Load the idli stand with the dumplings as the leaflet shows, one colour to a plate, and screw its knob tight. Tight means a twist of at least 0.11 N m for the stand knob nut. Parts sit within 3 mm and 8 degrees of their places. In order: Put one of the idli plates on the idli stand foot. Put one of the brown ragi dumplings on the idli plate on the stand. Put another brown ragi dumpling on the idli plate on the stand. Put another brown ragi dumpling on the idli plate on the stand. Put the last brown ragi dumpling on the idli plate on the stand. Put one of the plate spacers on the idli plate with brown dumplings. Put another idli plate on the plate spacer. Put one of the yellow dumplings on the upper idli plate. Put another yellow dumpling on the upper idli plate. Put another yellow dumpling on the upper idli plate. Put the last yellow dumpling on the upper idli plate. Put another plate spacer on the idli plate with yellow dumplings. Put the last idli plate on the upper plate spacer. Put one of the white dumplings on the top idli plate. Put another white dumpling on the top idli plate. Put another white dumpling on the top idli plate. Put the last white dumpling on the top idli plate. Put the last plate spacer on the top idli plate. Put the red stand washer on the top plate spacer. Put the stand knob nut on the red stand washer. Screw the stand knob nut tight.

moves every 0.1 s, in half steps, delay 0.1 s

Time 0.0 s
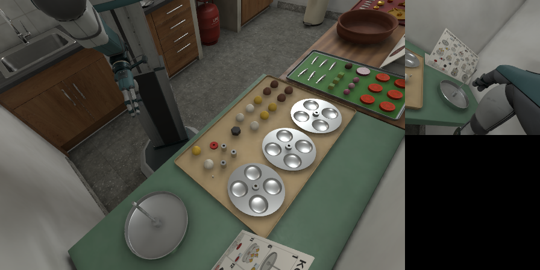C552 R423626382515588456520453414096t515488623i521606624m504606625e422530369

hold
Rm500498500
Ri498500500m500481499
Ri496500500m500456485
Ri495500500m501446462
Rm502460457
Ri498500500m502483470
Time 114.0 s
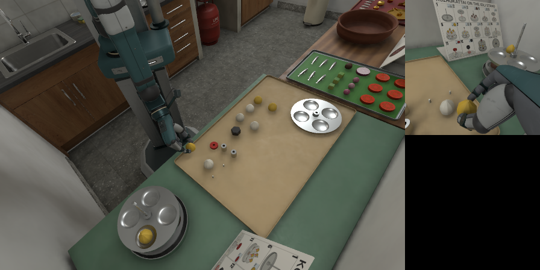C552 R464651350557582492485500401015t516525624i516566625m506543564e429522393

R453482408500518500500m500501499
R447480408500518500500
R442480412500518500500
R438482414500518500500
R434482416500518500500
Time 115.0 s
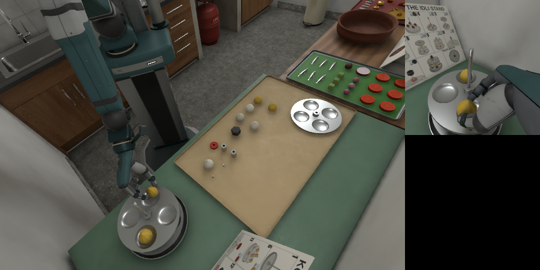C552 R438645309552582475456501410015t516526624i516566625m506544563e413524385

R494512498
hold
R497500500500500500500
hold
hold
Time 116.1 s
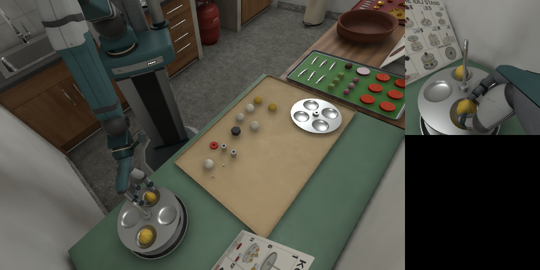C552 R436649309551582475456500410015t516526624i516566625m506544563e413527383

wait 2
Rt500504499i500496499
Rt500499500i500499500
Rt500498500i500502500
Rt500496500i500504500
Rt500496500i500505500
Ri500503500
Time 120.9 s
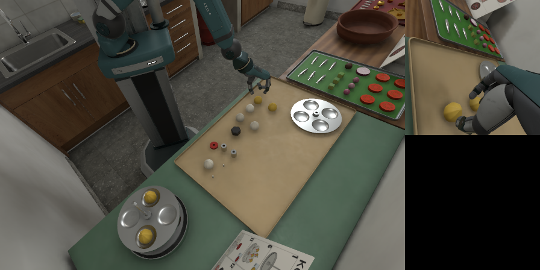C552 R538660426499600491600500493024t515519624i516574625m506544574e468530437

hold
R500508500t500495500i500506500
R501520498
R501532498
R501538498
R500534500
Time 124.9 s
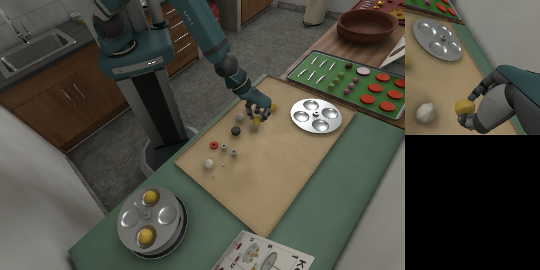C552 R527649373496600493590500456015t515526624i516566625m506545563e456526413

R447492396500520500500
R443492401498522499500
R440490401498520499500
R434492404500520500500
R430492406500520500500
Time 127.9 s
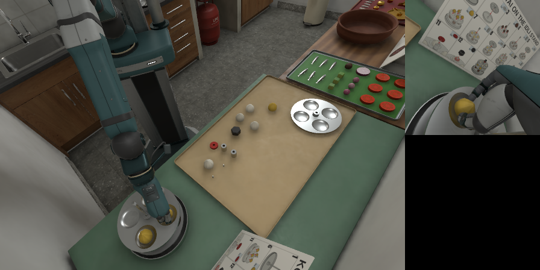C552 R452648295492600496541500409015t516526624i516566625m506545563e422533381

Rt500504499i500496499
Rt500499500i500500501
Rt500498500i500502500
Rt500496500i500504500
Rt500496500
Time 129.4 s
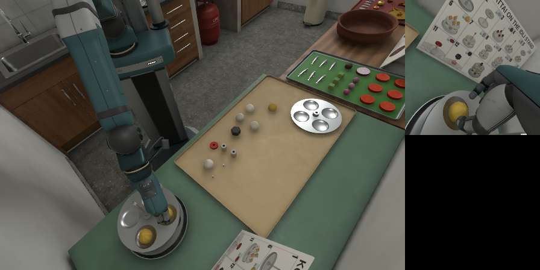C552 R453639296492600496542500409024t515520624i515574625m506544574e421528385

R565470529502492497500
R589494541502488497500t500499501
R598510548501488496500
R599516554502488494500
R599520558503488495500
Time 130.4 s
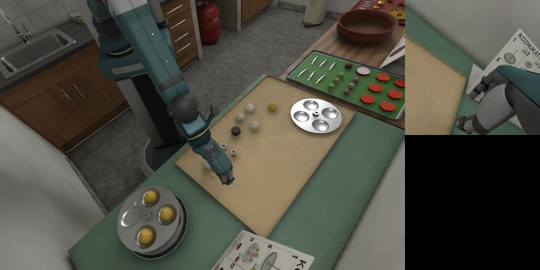C552 R499642323500600499560499420025t515519625i515574625m506544574e441528395

R585518580503488495500
R581518582503486495500
R579518586503486495500
R577520589503488495500
R573520591503488495500
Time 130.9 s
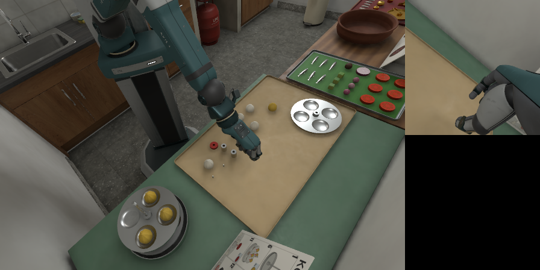C552 R520647345504600503569499428025t515519625i515574625m506544574e451530402

R568518595505488496500
R564518597505488496500
R561518597503486495500
R558518601503486495500
R553518604505488496500
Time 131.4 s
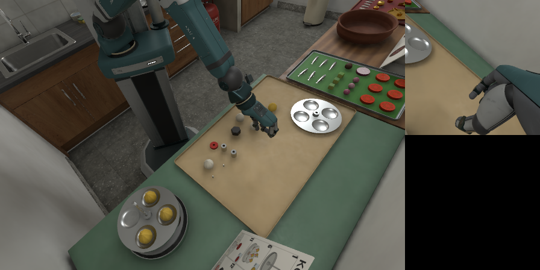C552 R536652369507600507577499436025t515519625i515574625m506544574e460533411

R549520606507488497500
R545520606505486496500
R541518608505486496500
R537518607505488496500
R530518603506488499500
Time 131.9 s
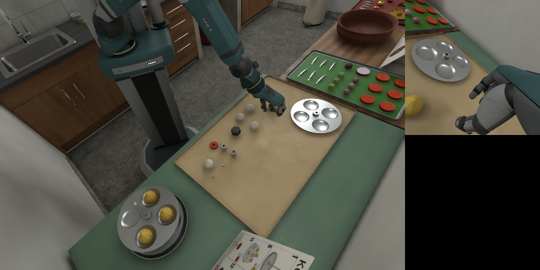C552 R547657397509599512584499446025t515519625i515574625m506544574e468535422

R524514586506490499500
R518508564504492498500
R510506541
R503502520
hold
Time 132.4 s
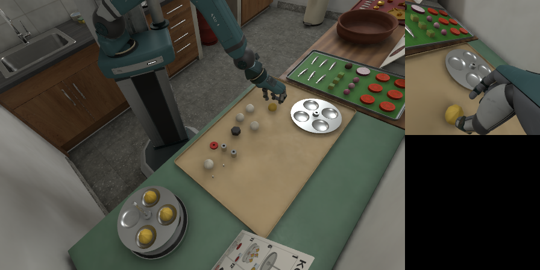C552 R551660411509598515587500451025t515519625i515574625m506544574e471537429

hold
hold
R502510501t500495500i500505500
R502522501
R500534503500498500500
R502540504
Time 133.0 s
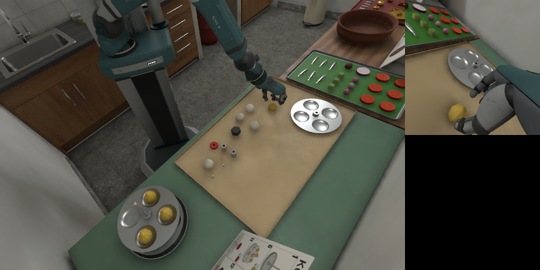C552 R552664412508598515587500451031t515515625i515579625m506544574e473540429

R502536504
R502524501
R500512500
hold
hold
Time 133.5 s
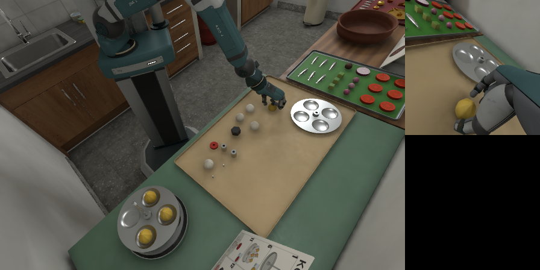C552 R552670412509598515587500451032t515515625i515579625m506544574e475544428

hold
Rt500507500i500495500
hold
Rt500507500i500495500
Rt500505500i500495500
Rt500505500i500495500
Rt500505500i500495500
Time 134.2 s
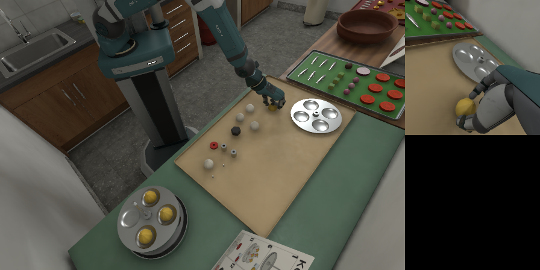C552 R552670412509598515587500451020t515523625i515572625m506544574e475544428

Rt500502499i500498499
Rt500506498i501494499m500500499
Rt500510497i501491498m500500497
Ri501490498
Rt501510498i501490498m500500497
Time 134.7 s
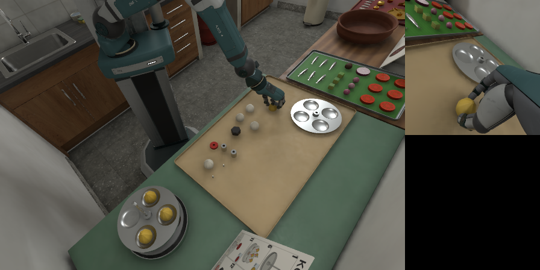C552 R552670412509598515587500451016t515526624i515570625m507544571e475544428

Rm500500497
R500490500m500500497
R500472500i501490498m500500497
R496450495
R494428488500502500500t501509498m500500497
R484426467500506500500
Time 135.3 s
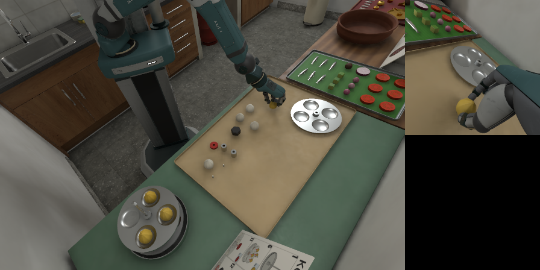C552 R552662412509598515587500451015t515526624i516568625m507544567e471537429

R471444437500512500500t501510498m500500497
R459466417500518500500
R451480406502520501500
R444484403499520502500m500501499
R439486403499520502500
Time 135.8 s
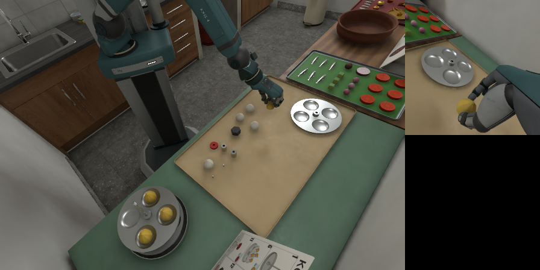C552 R543651393511598514580500440014t515527624i516568625m507544563e463529421

R435488405500520500500
R433488408500522500500
R429488410500522500500
R425486412499520502500
R421486414499520502500
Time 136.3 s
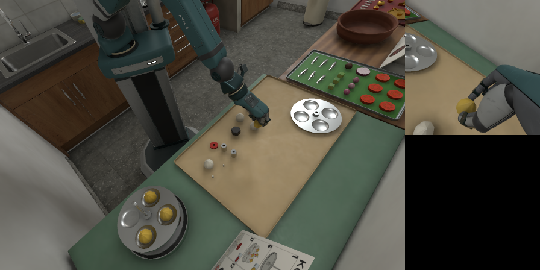C552 R526648370513598512567500425014t515528624i516568625m507545563e453525411

R419486418500522500500
R415488422500522500500
R413486426500522500500
R410488431499522502500
R406488433499522502500
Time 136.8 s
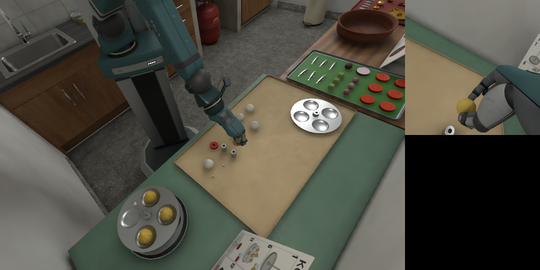C552 R504644350516598509551500414014t515528624i516568625m507545563e442521404

R403486436499522502500
R400486441499522502500
R399486445500522500500
R397486448500522500500
R393486453500522500500
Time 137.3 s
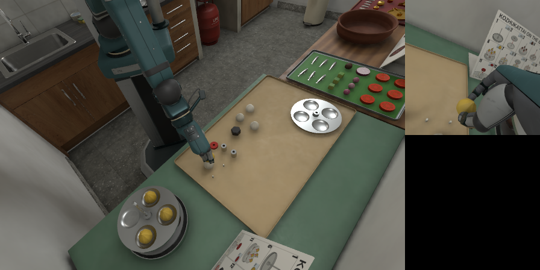C552 R480641334517598506532500405014t515528624i516568625m507545563e430517399

R393486458499522502500
R391486464502522501500
R388486467502522501500
R388486471500524500500
R387486473500524500500
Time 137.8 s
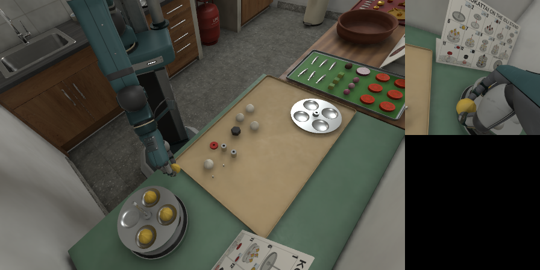C552 R452637325517598503512500401014t515528624i516568625m507545563e417513398

R393492463499522502500
R406502445499520502500
R428514422500516500500
R450522405502512501500
R464528403500508500500
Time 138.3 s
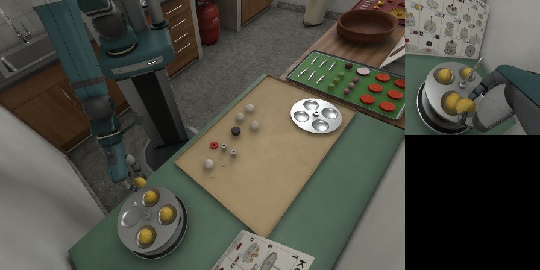C552 R429637311518598499494500400014t515528624i516568625m507545563e409517391

R471532410499506502500
R478536435497504500500t502508498i501491498
R487538464498504499500
R495528487
R500512497
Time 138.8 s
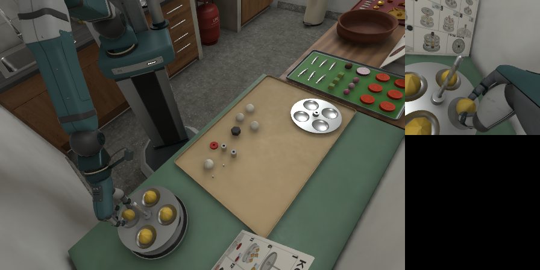C552 R424646294517598499489501401014t516527624i515567625m507545563e408529381

hold
R500500500
hold
R499502502
R498504503
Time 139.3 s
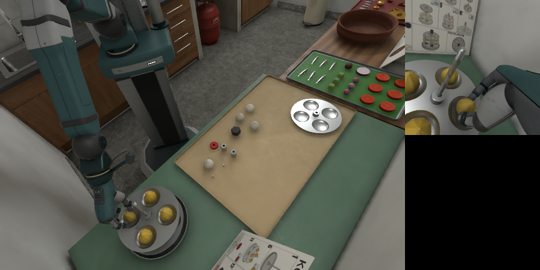C552 R424647294517598498489500401014t516527624i515567625m507545563e408529381

R498506503
R499508502
R500506500
hold
hold
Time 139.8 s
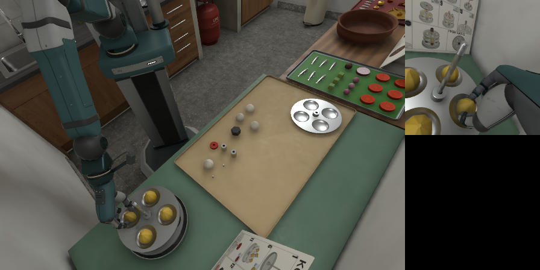C552 R424649294517598498489500401014t516527624i515567625m507545563e408530380

R501500498
hold
R500500497
hold
hold
hold
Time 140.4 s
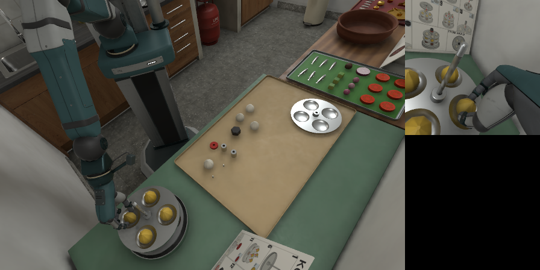C552 R424649293517598498489500401014t516527624i515567625m507545563e408530380

Rt500504499i501496499
Rt499500500i500499500
Rt500498500i500502500
Rt500496500i500504500
Ri500504500
hold
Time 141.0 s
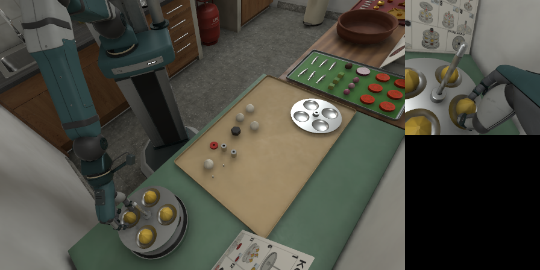C552 R424649293517598498489500401021t516523624i515572625m507545563e408530380

Rt500497500m500499504
Ri500501500m500498507
R500492500m500498507
R500476500i500501500m500500506
R500456503t500499500m500501504
R503440507m500501503
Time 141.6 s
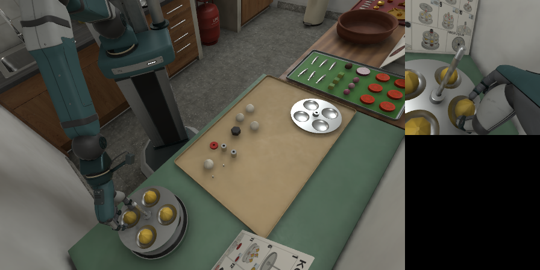C552 R424645293517598498489500401023t516521624i515573625m507543572e407527382

R513442524500496500500
R526454550500494500500
R538472574500492500500
R547490585500490500500
R558508583500490497500
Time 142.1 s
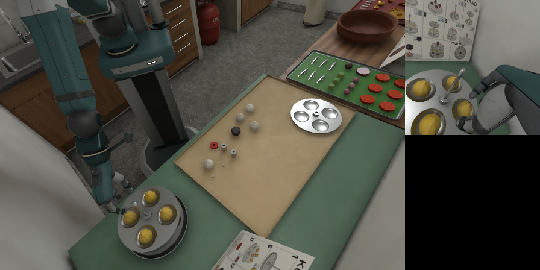C552 R430634305518598498493499400024t516520624i515573625m507544574e410515393

R574520572500490493500
R584528562501492491500
R588532555500492490500
R589534554500492490500
R588536555501492488500
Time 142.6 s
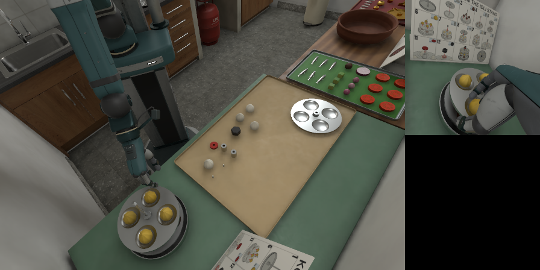C552 R449640323524597499502499400024t516520624i515573625m507544574e419516396

R586536559499492487500
R584536562499492487500
R581534565502492487500
R578534570502492487500
R574534572502492487500
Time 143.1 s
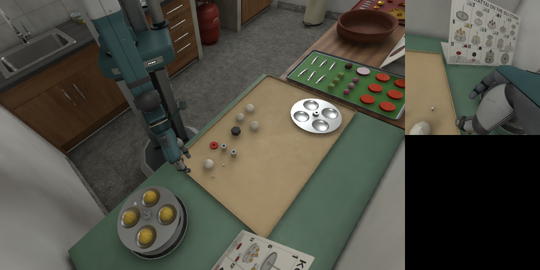C552 R471649338534594502509499400024t516520624i515574625m507544574e431521396

R571536576502490487500
R567536575504490488500
R559534572504492488500
R549528562503494490500
R535520547503494492500
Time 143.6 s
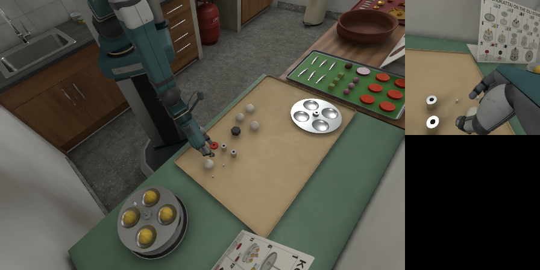C552 R488658357544590507516499401024t516520624i515573625m507544574e444528398

R521510530
hold
hold
R502500501
hold
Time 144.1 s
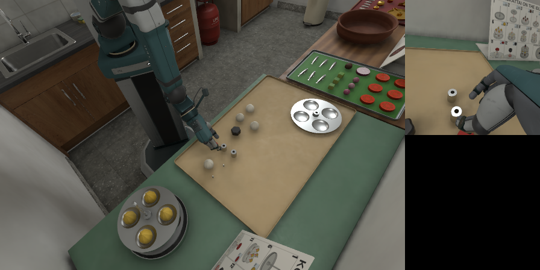C552 R491660362546588509518500402024t516520624i515574625m507544574e447529399

hold
R504510501
R509522501500498500500t500504500i500496500
R516532502t499500500i500501500
R518538503500496500500t500504500i500497500
R515532503t500499500i500501500
